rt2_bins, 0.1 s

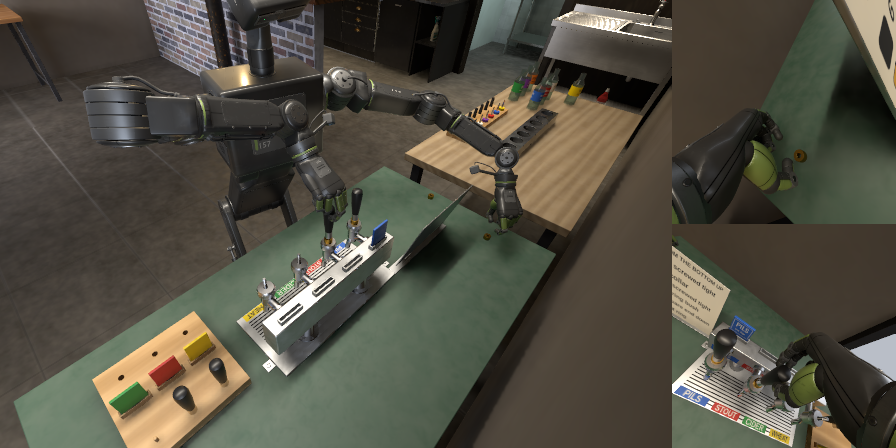R 377 -9 1073, 0 0 -100, 97 25 0, 21, tips 14 28 124, 24 65 125, 6 64 125, -10 40 64, -21 39 57. L 501 544 850, 1 -1 -100, -88 47 -1, 19, tips 17 -24 107, 17 -70 108, 6 -44 74, -10 -40 66, -21 -39 60. Base. Camera 878 -324 1590, -60 41 -69, 53 85 3

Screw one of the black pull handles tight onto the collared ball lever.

0 128 128 127 128 128 94 238 128 128 128 128 128 128 128 128 128 128 128 128 128 128 128 128 128 128 128 128 128 206 128 128 128 128 128 128 128 128 128 128 128 128 128 128 128 128 128 128
